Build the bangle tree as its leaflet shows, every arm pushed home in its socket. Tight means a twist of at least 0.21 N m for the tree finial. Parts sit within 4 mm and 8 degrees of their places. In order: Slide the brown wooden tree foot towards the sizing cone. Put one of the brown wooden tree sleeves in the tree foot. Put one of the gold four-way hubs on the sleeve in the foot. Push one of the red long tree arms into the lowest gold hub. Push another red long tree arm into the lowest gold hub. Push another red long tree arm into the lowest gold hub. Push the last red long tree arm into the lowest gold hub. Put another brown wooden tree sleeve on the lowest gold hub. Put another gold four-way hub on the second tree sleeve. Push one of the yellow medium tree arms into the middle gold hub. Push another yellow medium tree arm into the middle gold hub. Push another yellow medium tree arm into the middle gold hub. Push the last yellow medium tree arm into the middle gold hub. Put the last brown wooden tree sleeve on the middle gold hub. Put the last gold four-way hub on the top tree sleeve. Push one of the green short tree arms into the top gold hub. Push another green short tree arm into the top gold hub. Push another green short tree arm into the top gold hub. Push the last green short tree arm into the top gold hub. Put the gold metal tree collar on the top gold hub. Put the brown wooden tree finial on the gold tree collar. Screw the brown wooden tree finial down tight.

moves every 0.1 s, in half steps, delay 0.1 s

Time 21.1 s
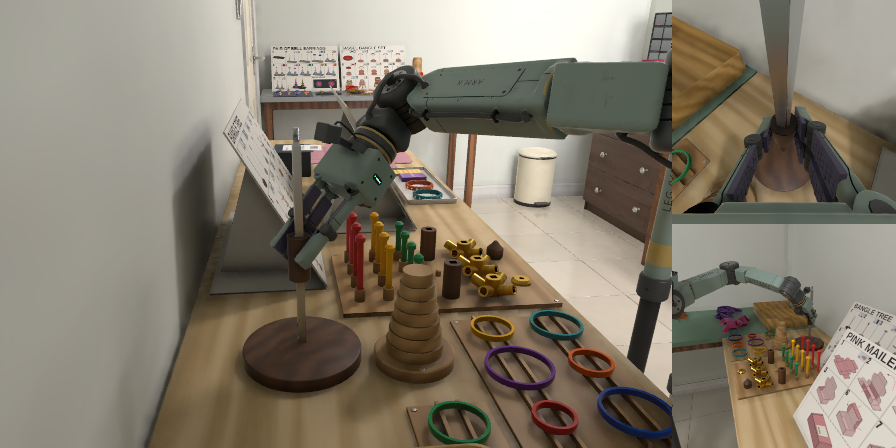C520 R489567405443566451435500576026e580515364

R500588500
R500578500
R500556500
R500534500
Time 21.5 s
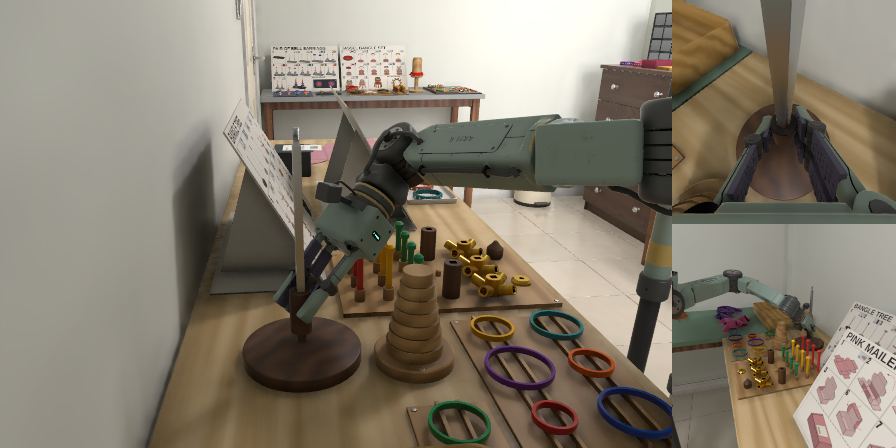C520 R489584405443566451435500576026e578525364

R500514500
hold
hold
R500504500501500499516
hold
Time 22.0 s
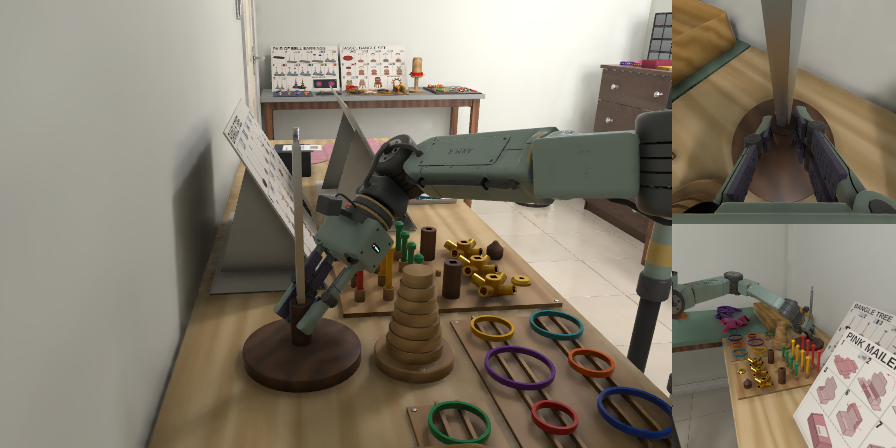C520 R489587405443566452435500576026e578527364

hold
R500498500
hold
hold
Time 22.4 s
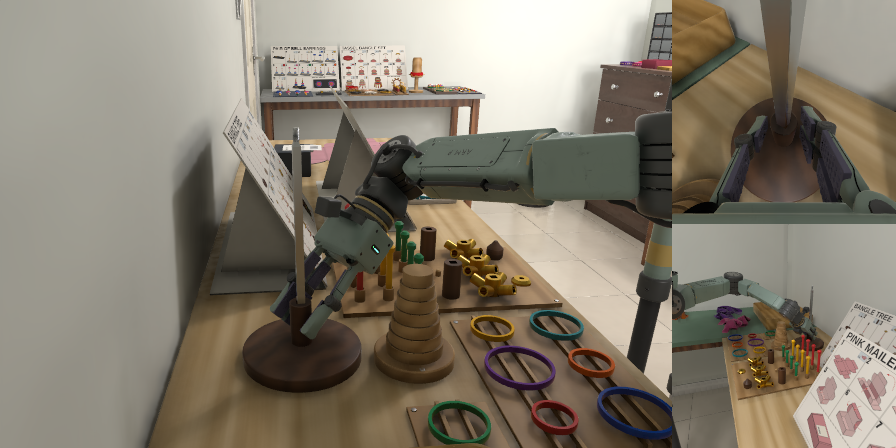C520 R489587405443567452435500576042e578528364

hold
hold
R512486510
R526470522500498500486
R545454537
